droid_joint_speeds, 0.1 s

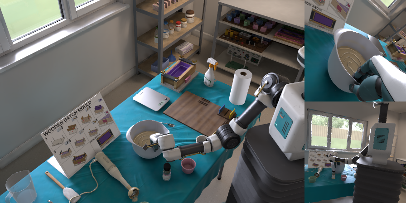R joints 29 -2 61 -43 -86 86, 532 -324 121, 1 -7 -100, 11 -99 7, 0, tips 16 41 124, 20 53 126, 4 53 125, -12 57 121, -27 61 109. Torso joints 443. Base. Camera 808 707 1434, -18 -72 -67, -97 25 0

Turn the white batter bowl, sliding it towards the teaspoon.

[-0.45, 0.07, 0.69, 0.17, 0.20, -0.61, 1.00, 0.000, 0.000, 0.000, 0.000, 0.000, 0.000, 0.000, 0.000, 0.000, 0.000, 0.000, 0.000, 0.000, 0.000, 0.000, 0.000, 0.000, 0.000, 0.00]
